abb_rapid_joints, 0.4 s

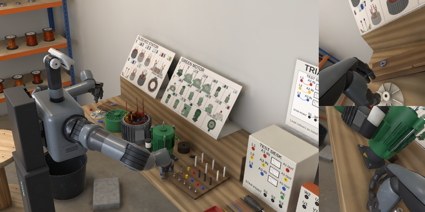R joints 52 89 -91 125 45 -18 31, 477 -238 1, 0 0 -100, 74 67 0, 0, tips 17 34 108, 25 55 109, 6 45 63, -14 43 56. L joints -15 55 13 124 27 -86 60, 452 506 119, 0 0 -100, -70 -72 1, 36, tips 17 -20 123, 26 -73 125, 6 -73 125, -13 -40 67. Torso joints 610. Base. Camera -402 -1595 1292, 46 74 -48, 85 -53 0
T_ROB_R: MoveAbsJ [52.2,89.4,-91.3,124.5,45.5,-17.5,31.1], vmax, fine, tool0;
T_ROB_R: g_MoveTo 0.0;
T_ROB_R: Set_thumb [16.7,33.8,107.5];
T_ROB_R: Set_index [24.7,55.3,108.8];
T_ROB_R: Set_middle [5.6,45.0,63.1];
T_ROB_R: Set_ring [-13.6,43.1,56.4];
T_ROB_L: MoveAbsJ [-15.3,55.0,12.6,123.7,27.3,-85.8,59.6], vmax, fine, tool0;
T_ROB_L: g_MoveTo 36.5;
T_ROB_L: Set_thumb [16.9,-20.3,123.5];
T_ROB_L: Set_index [25.9,-73.0,124.6];
T_ROB_L: Set_middle [5.6,-73.5,124.6];
T_ROB_L: Set_ring [-13.1,-40.3,66.7];
Set_torso [610.3];
Set_base [0.0,0.0,0.0];

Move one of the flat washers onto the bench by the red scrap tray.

T_ROB_R: MoveAbsJ [52.0,89.3,-91.1,124.5,45.2,-17.6,31.5], vmax, fine, tool0;
T_ROB_R: g_MoveTo 8.1;
T_ROB_R: Set_thumb [16.7,28.6,107.5];
T_ROB_R: Set_index [25.7,62.6,108.8];
T_ROB_R: Set_middle [5.6,44.5,69.2];
T_ROB_R: Set_ring [-13.6,42.0,61.6];
T_ROB_L: g_MoveTo 36.4;
T_ROB_L: Set_thumb [17.2,-19.9,123.5];
T_ROB_L: Set_index [26.0,-72.2,124.5];
T_ROB_L: Set_middle [5.6,-73.4,124.5];
T_ROB_L: Set_ring [-13.2,-40.5,66.2];
